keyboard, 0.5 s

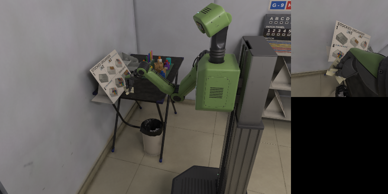R -160 765 1336, -18 98 -3, -62 -9 78, 0, tips 14 39 125, 23 48 125, 6 49 126, -10 43 56. Base. Camera 1628, -3 53 85, 100 6 0

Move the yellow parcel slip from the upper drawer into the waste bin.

> f43
